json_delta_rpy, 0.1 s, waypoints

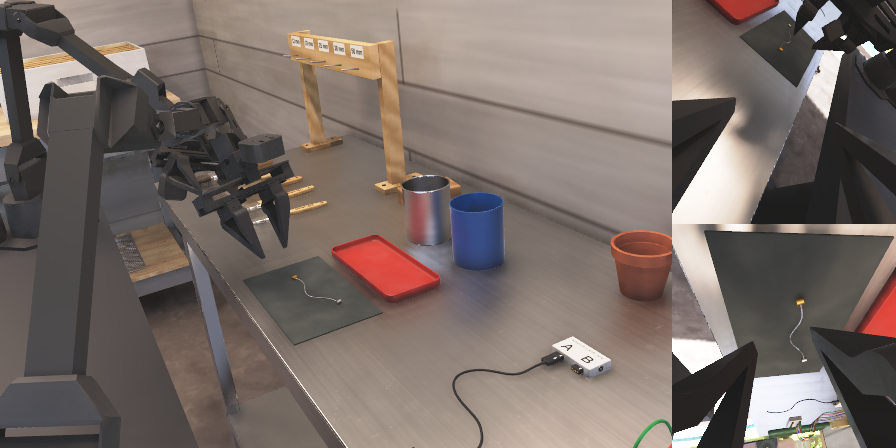R 365 -104 63, 15 -45 -88, 96 29 1, 38. L 345 106 91, 6 -89 -46, -90 -25 37, 66. Camera 135 -925 436, 35 86 -39, 90 -42 -13

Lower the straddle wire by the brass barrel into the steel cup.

{"right": {"position": {"x": 4.4, "y": -1.9, "z": -5.7}, "rotation": {"roll": 0.1, "pitch": 0.1, "yaw": -0.1}, "grip": 0.29}, "left": {"position": {"x": -0.2, "y": -0.1, "z": -0.2}, "rotation": {"roll": 0.1, "pitch": 0.1, "yaw": 0.0}}}
